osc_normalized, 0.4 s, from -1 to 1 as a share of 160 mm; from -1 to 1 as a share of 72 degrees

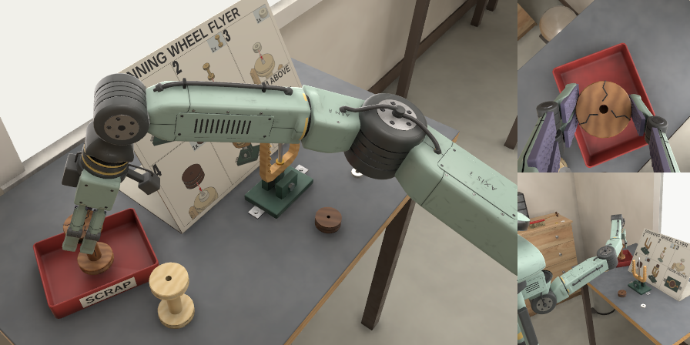R 928 242 121, 32 27 -91, 64 -77 0, 56. Base. Camera 409 510 763, 40 -58 -72, -83 -56 -1

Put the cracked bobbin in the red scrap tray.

[0.002, 0.002, -0.120, 0.000, 0.000, 0.000, 0.20, 0.000, 0.000, 0.000]
